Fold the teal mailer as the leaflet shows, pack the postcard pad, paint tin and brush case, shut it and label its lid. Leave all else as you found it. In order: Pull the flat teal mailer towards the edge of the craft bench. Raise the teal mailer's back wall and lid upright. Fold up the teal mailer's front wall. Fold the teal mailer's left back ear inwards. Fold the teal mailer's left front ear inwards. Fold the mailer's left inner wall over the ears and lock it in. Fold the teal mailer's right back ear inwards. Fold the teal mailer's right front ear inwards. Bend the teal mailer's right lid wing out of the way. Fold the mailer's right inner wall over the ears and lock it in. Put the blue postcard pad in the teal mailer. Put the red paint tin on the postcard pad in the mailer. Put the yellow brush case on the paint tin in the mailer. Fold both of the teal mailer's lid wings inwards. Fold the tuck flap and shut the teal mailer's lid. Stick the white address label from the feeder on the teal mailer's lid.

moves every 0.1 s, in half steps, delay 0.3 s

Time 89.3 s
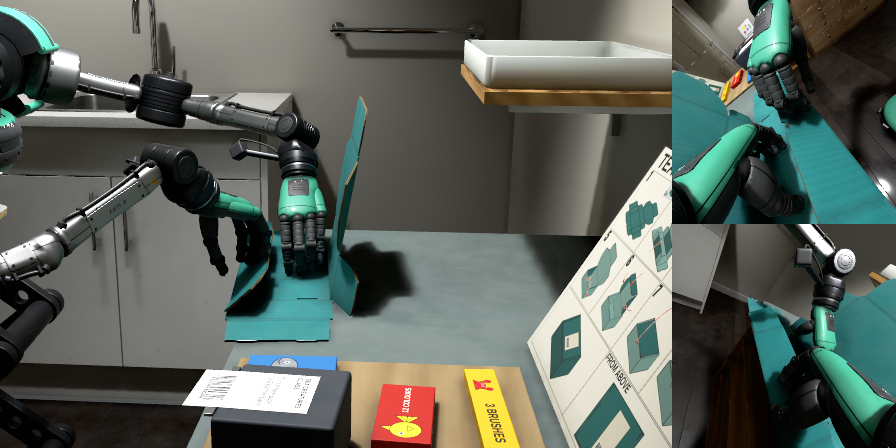C515 R461600568510599512560485578030t515525625i521569625m504570626r488567621l473571609e390582481 L482606586502600499495501600069t515495624i521412625m504411625r487410621l473409609e418551663

R510522497r498508502
Rr498509503l497507500 Lm501490501
Rr498510503 Li501500499
R506518494502498504500t500497500i500502500m500502500r497514503l497510500 Lt502503499
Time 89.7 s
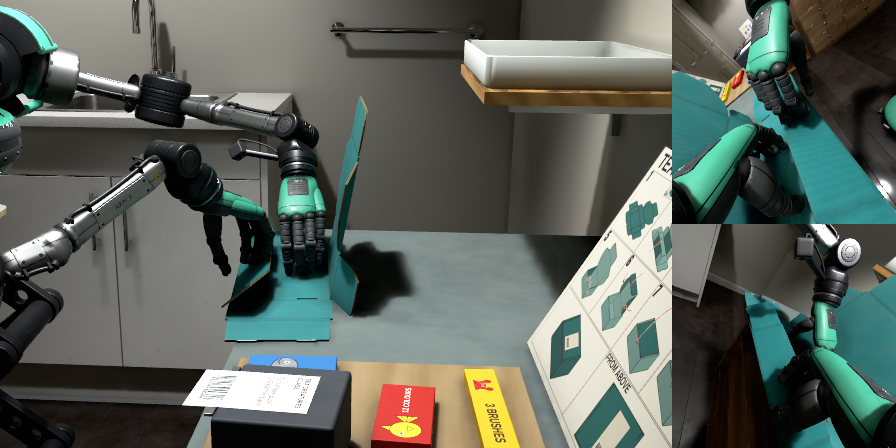C515 R461601569509599508563488577030t515525625i521569625m504570626r489565620l473570609e393582484 L481606586502600499494502600069t515495625i521412626m503411626r487410621l473409609e418551663

R497510488508492500500t500492500i500508500m500509500r497517503l497515500
R485500483512486497500t500487500i500513500m500513500r497525502l498521498 Li500499500
R477494483516484493500t501483500i500516500m500516500r497532500l497527494 Lt501502500
R471494484521484491500t501485500i500515500m500514500r498530498l501520494
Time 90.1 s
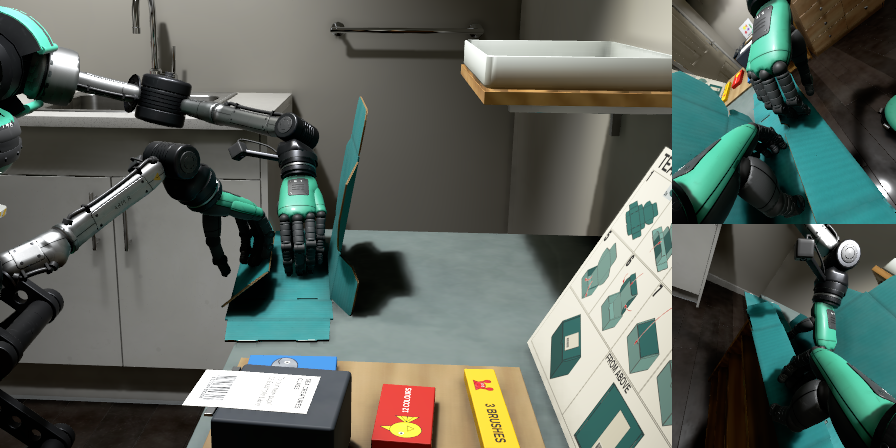C515 R461601568510599509562487577032t514523625i521570625m504571626r488567620l473572609e392582483 L482606586502600499494501600070t515496624i522412625m504411625r487410621l473409609e418551663

R465498486523484489500r499526496l501506499
R463502486525486489500r500516496 Lt500501501m500490502
R465506486525488489500r501509497l500495503 Lt499501501i499499501
R469508488525488489500r501501500l501494503
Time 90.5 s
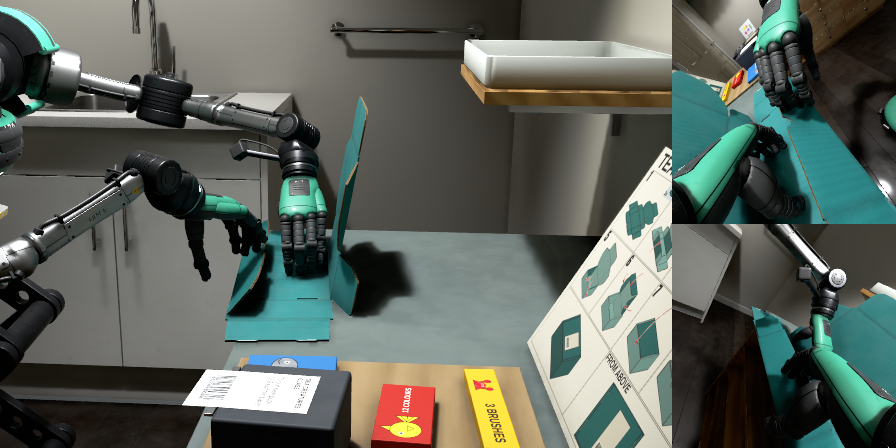C515 R454599565517596524551471581071t515504625i521590626m504590626r486602620l472602604e381580473 L482606586501600498494502600070t516496624i522411625m504411625r487410621l473409609e418551663

R472512492521490489500r501497502 Li499499500
R476516493519494491500r500494503 Lt499500500m500495501
R480518493518494493500r500487503 Lt499493500i500503500m500501500
R482518493516496495500r500486502 Lt500485500i500507500m500504500
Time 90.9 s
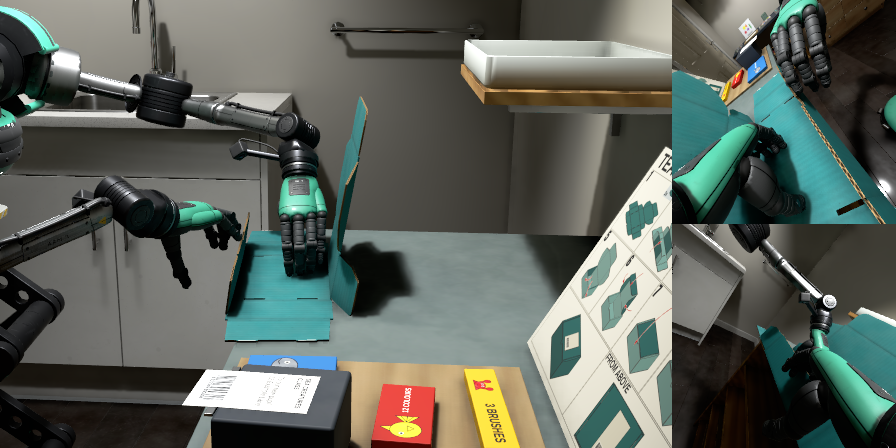C515 R448599564521589540541455579074t515503625i521591626m504591626r487610618l472595607e372578467 L482606586501600499494501600070t516496625i521411626m504411625r487410621l473409609e418551663

R484510491506498498500r501489501l499498501 Lt500481499i500509500m500505500
R486494491494500504500 Lt500483499i500508500m500504500
R492470492477502511500r500498500 Lt500487499i500507500m500503500
R500450492463506518500r500499500e548478493 Lt500496500i501504500m500501500
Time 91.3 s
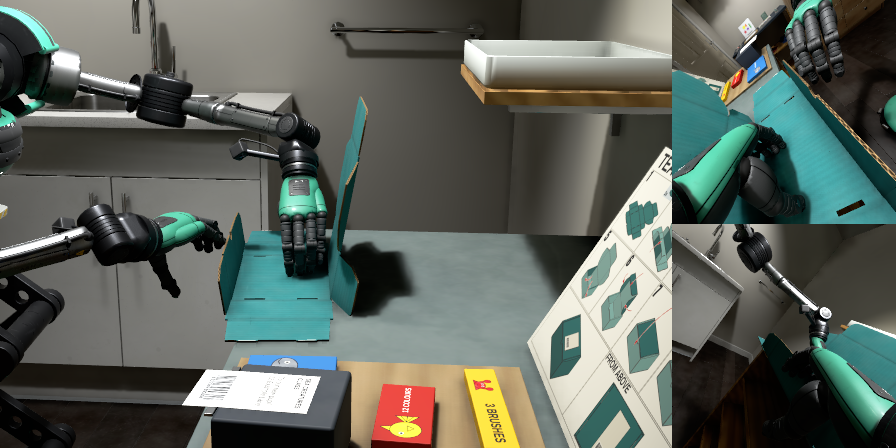C515 R442602562525582551535443574074t515503625i521591626m504591626r487594621l473595607e362575463 L482606586501600499494501600068t515494625i520411625m504412625r487410621l473409609e419550662

R504442492455510523500l500501500 Lt500501500i501502500m500499500
R510442493454514527500 Lt500503500i501501500
R518448495462520534500 Lt500504500
R528458498472526536500 Lt500505501i501500501
